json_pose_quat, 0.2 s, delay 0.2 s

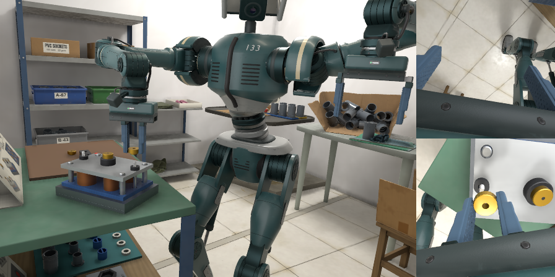R 482 -77 144, 0 0 -100, 49 -87 0, 29. L 293 425 279, 0 0 -100, 0 -100 0, 110. Base. Camera 1037 505 361, -82 -53 -22, -55 83 5
{"right": {"position": [0.482, -0.077, 0.144], "rotation": [0.001, -0.968, -0.252, 0.001], "gripper": 0.029}, "left": {"position": [0.293, 0.425, 0.279], "rotation": [0.000, -1.000, 0.000, 0.000], "gripper": 0.110}, "base": [0.000, 0.000, 0.000]}

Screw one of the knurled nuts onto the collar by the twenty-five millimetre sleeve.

{"right": {"position": [0.485, -0.071, 0.135], "rotation": [0.002, -0.963, -0.270, -0.003], "gripper": 0.000}}
